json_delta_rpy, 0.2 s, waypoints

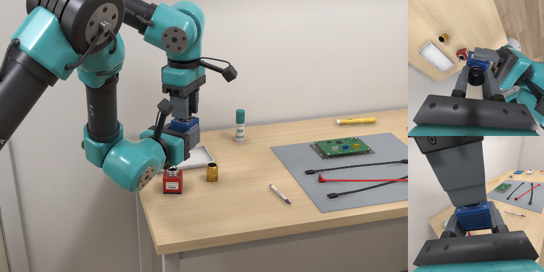R 640 -33 995, 92 40 -1, 40 -92 0, 45. L 641 -32 1050, 0 0 -100, -89 -45 0, 29. Camera 17 -1018 1555, 51 74 -44, 83 -57 0

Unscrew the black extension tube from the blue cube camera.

{"right": {"position": {"x": -0.8, "y": -0.9, "z": -0.5}, "rotation": {"roll": 0.0, "pitch": -0.5, "yaw": 0.2}, "grip": 0.37}, "left": {"position": {"x": 0.0, "y": -0.1, "z": 1.8}, "rotation": {"roll": 0.3, "pitch": 0.2, "yaw": 9.2}, "grip": 0.00}}
